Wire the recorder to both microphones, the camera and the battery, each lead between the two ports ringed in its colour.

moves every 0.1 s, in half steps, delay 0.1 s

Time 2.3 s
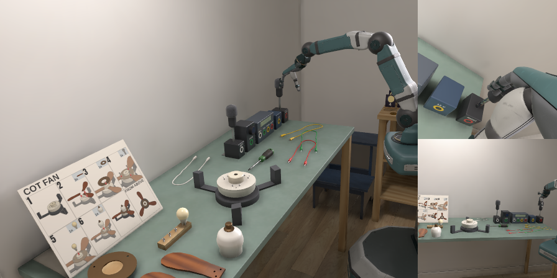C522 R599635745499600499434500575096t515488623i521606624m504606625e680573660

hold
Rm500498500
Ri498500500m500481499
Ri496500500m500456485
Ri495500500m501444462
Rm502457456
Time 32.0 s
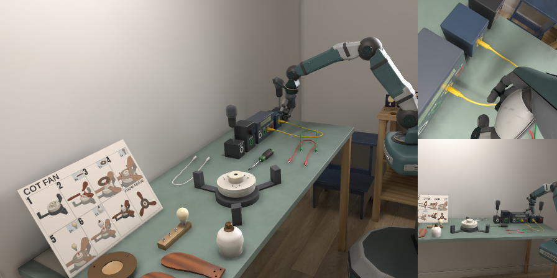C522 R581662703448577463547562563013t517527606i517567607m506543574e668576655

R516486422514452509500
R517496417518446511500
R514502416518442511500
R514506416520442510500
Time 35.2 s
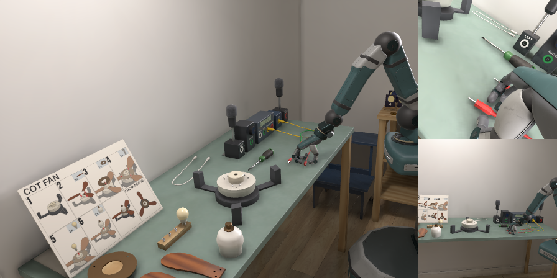C522 R591692623491596474406501534014t518526606i517568607m506543575e674570631

R500502500
R500504500t499500500
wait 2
Rt499501501
R500502500t500505501i501495501
hold
R500502500
Ri500495500
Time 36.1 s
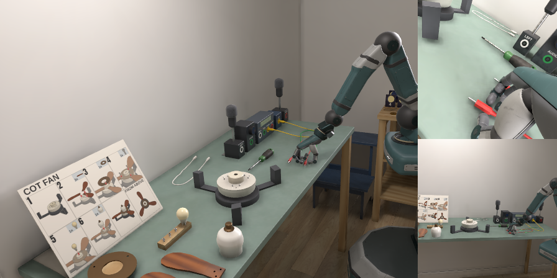C522 R591692623491596474406501534009t518529607i518564608m506543575e674570631

Ri500495500
Rt500502500i500495500
Rt500503500i501495500
Rt500504500i501495500
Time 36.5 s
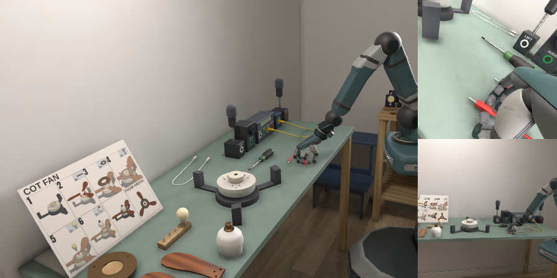C522 R591692623491596474406501534004t518531607i518559608m506543574e675570631

Rt500504500i501495500
Rt500499499i500499499
Rt501505497i501494496m500500498
Rt501512493i502489492m500500497
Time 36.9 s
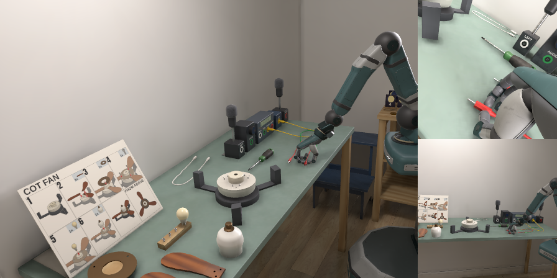C522 R591692623491596474406501534002t518533606i519556608m506543574e675570631

Rt502516491i503486490m500500497
R500494500t501513493i502488492m500500497
R500488500t501510496i502490495m500500497
R500480500t500506498i501493497m500500497
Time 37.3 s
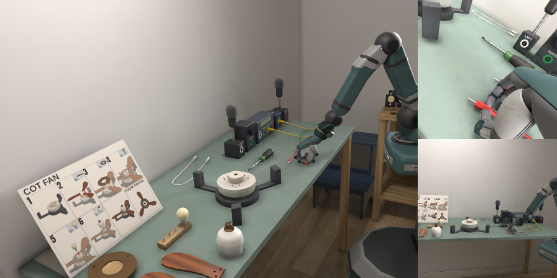C522 R591691623491596474406501534000t518535605i519555607m506543571e675570631

R500472500m500500497
R500466500t501506497m500500497
R500464500m500500497
R500468500
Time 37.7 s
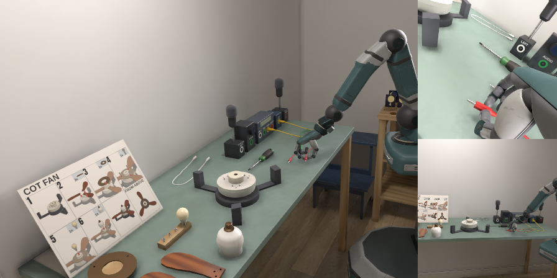C522 R591685623491596474406501534000t518535606i519555608m506543567e680568631

R500472500m500500497
R500484500
hold
Rm500501499
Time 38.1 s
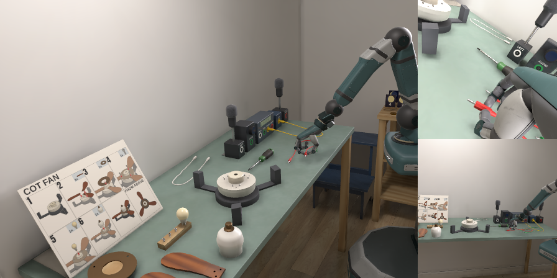C522 R591680623491596474406501534000t518535606i519555608m506543564e684566631

hold
R500498500
R500486500
R500470503
R501442514499506498500
R499420528495514496500
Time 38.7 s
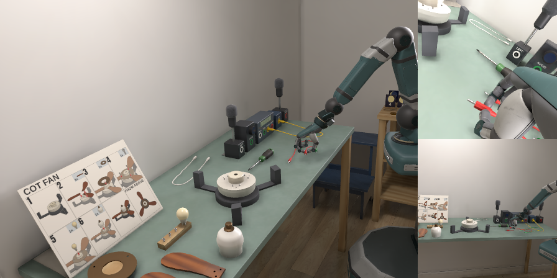C522 R591677624491596474406501534000t518535606i519555608m506544563e687566631

R499412548491524494500
R498418564486534491500
R498430580482544489500t501507496i502492496m500501500
R498444590479550489500t501509495i502490494
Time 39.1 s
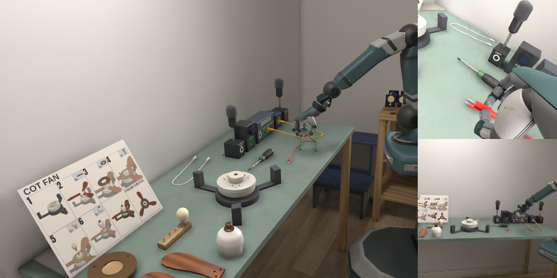C522 R591660633490595469413507549000t518535606i519555608m506544563e698564632

R498458594479554489500t501511494i502489493
R499470598476556488500t502513493i502488492
R499484601476558488500t502514492i503486491
R500494603476560488500t502516491i502485490
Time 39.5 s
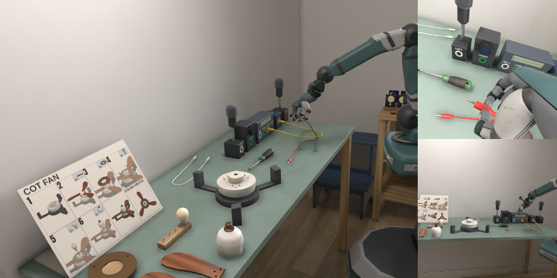C522 R590650650484590458439524575000t518535606i520555607m506545563e699564633

R500504603477560490500
R502512602477560490500
R500522600480558490500
R499530598480556490500
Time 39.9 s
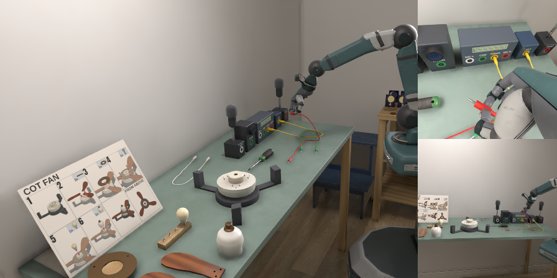C522 R590649670471583453478542588000t518535606i520555607m506545563e691565637

R498538597481554492500
R497546595484552492500
R496554591485548494500
R494562588488544494500
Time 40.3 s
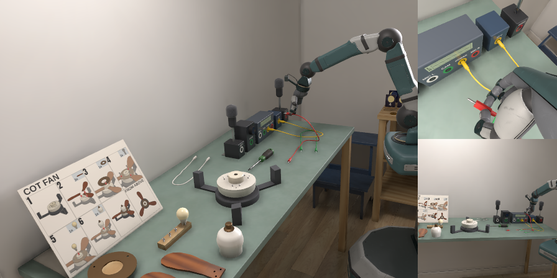C522 R588657690458579456517555582000t518535606i520555607m506545563e680569646

R490570583489538496500
R487576575491532494500
R485572559493524498500
R485564544497516500500
